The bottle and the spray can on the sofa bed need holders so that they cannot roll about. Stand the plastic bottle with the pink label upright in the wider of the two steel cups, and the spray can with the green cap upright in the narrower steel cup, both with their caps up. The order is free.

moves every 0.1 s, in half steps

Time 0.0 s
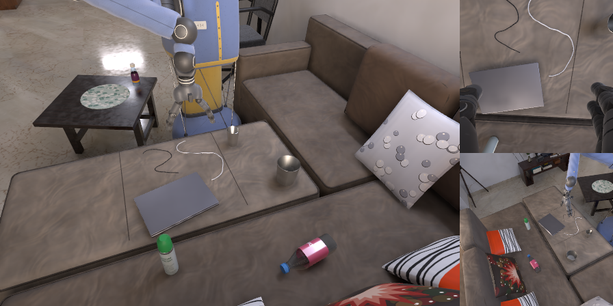C543 R464670486500600500594500534152t500408677i515590678m485590678e370551528

R500496502t500501500i500499500m500499500
R513494490t500509500i500491500m500491500
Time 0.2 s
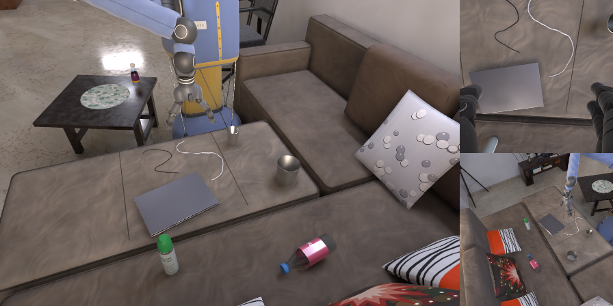C543 R465670486500600500594500534152t500409677i515589678m485589678e370551528

R534488471498498498500t500512500i500488500m500488500
R556484453495496497500t500504501i500499500m500499500
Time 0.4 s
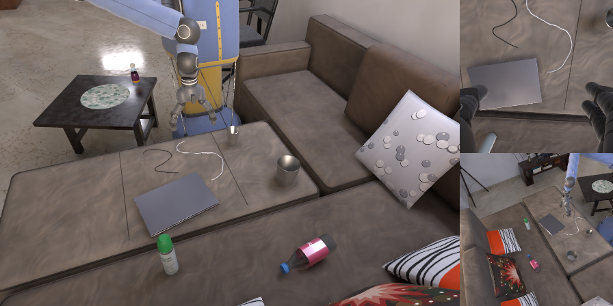C543 R469669482501600500594499535140t500418677i515580679m485580679e373551527

R570480439491492495500t500510503i500493502m500493502e556496483
R575478432484486490500t500501499i500497499m500497499e551496486
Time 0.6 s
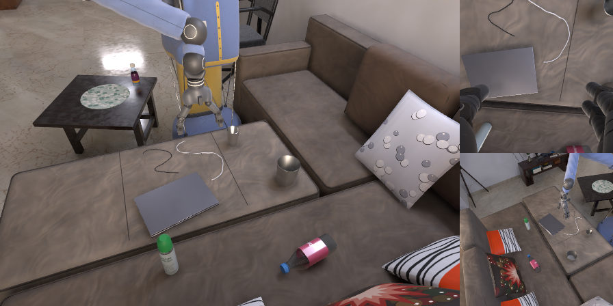C543 R477667474503600496592498539137t500421679i515580680m485580680e380550525

R576476430480482487500t500500498i500497499m500497499e533502491
R574476430477480483500t500498498i500500499m500500499e521510491
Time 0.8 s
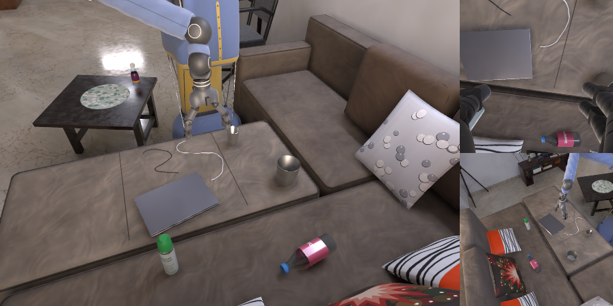C543 R485665466509599490589497545136t500419677i515578678m485578678e384550524

R576476430475478482500t500508501i500495501m500495501e515512492
R578476430473476482500t500501500i500500499m500500499e513516490
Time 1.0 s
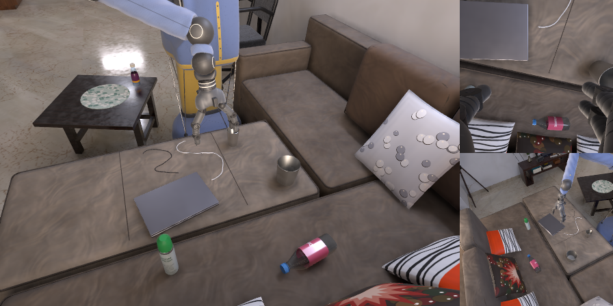C543 R494663458516597482585496553130t500424678i515576679m485576679e387550523

R576476430473476482500t500506501i500495501m500495501e510520488
R576476428475478480500t500496499i500503499m500503499e510522488
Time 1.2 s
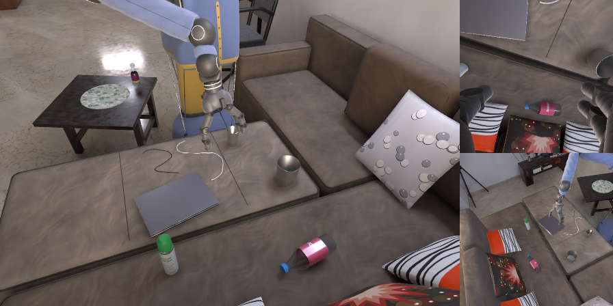C543 R502660449524594475579496561128t500424678i515575679m485575679e389551522

R576478428475478480500
R576478430473478482500
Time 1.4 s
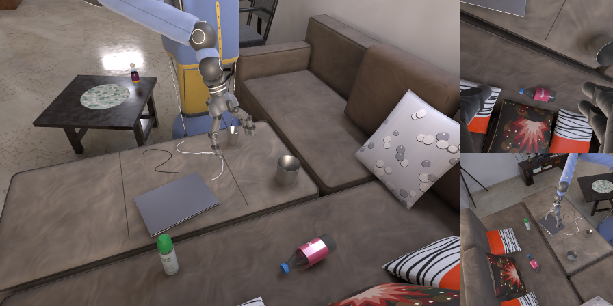C543 R511658441532590470574496567133t500421677i515577678m485577678e391554521

R578476430473476480500
R576476428475476480500e516536483
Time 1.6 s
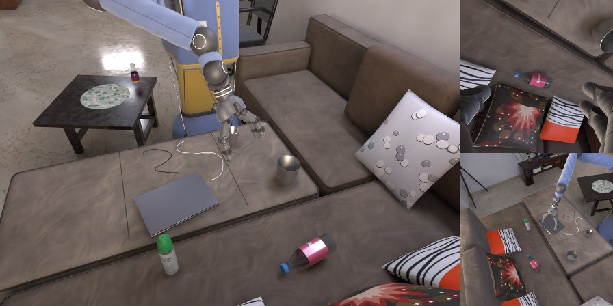C543 R519656433541584465567498574135t500421677i515578678m485578678e393557519

R574478426475478480500e522538483
R576478430473478480500e526542482
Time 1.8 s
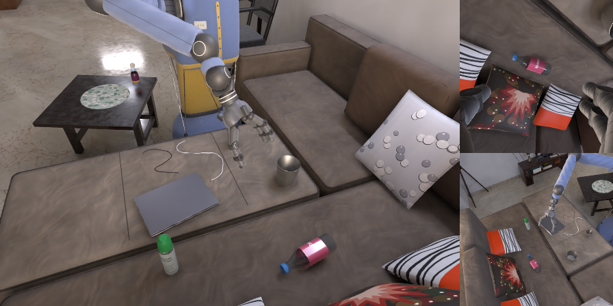C543 R528654424549578462561500579135t500420677i515578678m485578678e396560517

R576478430473478480500
R574478426473478482500
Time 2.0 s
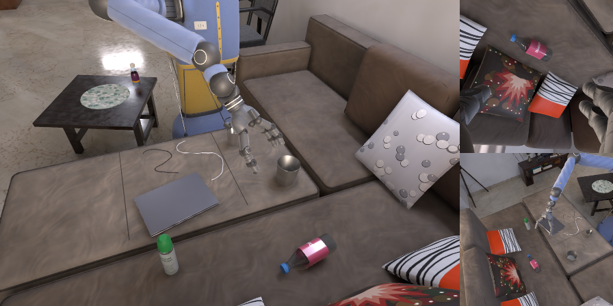C543 R536652416557571460554504584135t500420677i515578678m485578678e400564516

R574478426475478482500
R578478428475478480500e554560480
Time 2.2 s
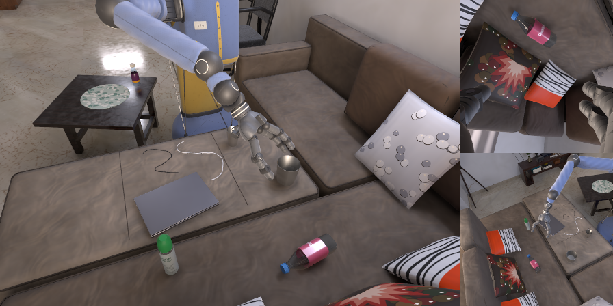C543 R545649408565564459547508588135t500420677i515578678m485578678e405569514

R576478428475480482500
R574478430480484485500
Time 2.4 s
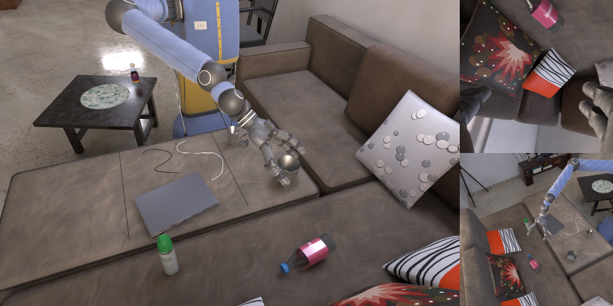C543 R553647399571557460541513590135t500420677i515578678m485578678e412574512

R576478428484488488500
R569480435489492492500
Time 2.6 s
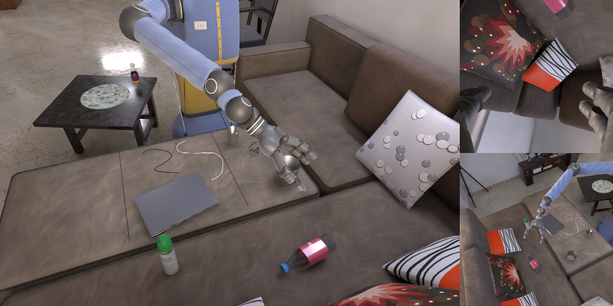C543 R561645391575553461537516592135t500420677i515578678m485578678e423580511

R557482451
R534486471
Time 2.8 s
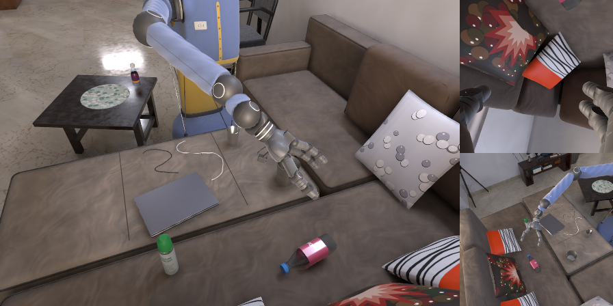C543 R567644386576552461536516592135t500420677i515578678m485578678e433584511

R513490490
R500494500
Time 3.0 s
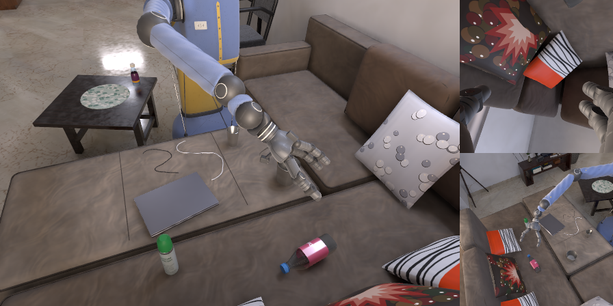C543 R567643385576552460537517592135t500420677i515578678m485578678e436585511

hold
hold
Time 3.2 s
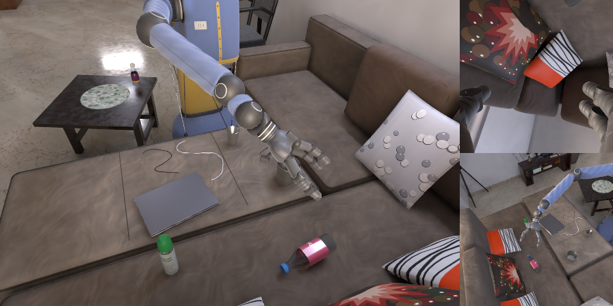C543 R567643386576551460537517592135t500420677i515578678m485578678e436585511

hold
R500496502
R500494502
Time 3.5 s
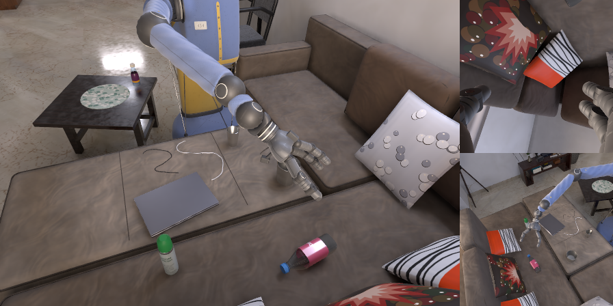C543 R567644386576551460537517591135t500420677i515578678m485578678e436585511

hold
R501494504
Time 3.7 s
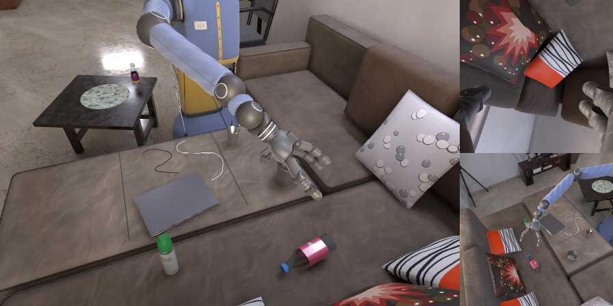C543 R567643385576551460537517591135t500420677i515578678m485578678e436585511

hold
hold
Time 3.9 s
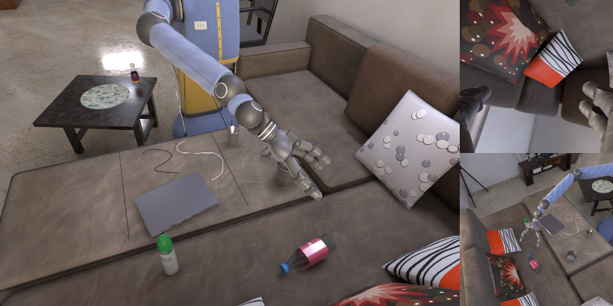C543 R567643386576551460537517591135t500420677i515578678m485578678e436585511

hold
R501502504
R501510504e512522500
